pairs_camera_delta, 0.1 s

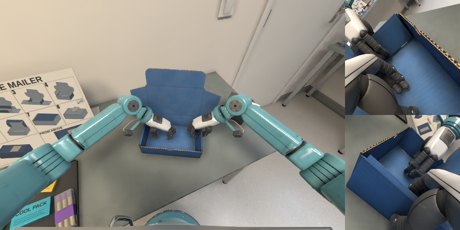R 115 87 632, 0 62 79, -99 -9 7, 14, tips 16 35 122, 20 63 125, 4 64 124. L -44 95 642, 0 61 79, -100 0 0, 34, tips 16 -23 124, 21 -71 125, 5 -73 125. Base. Head 0 52. Camera 581, 0 -62 -79

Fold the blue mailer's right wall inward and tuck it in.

R: position x=+1 y=+4 z=+9 rotation rx=+4.0 ry=-1.7 rz=+1.9 grip=-14 thumb thumb_x=+2 thumb_y=+17 thumb_z=-6 index index_x=+0 index_y=-14 index_z=-5 middle middle_x=+0 middle_y=-5 middle_z=-2 | L: position x=-3 y=+11 z=+10 rotation rx=-0.3 ry=+0.0 rz=+0.3 grip=+11 thumb thumb_x=-3 thumb_y=+8 thumb_z=+1 index index_x=+0 index_y=-8 index_z=+1 middle middle_x=+0 middle_y=+0 middle_z=+0
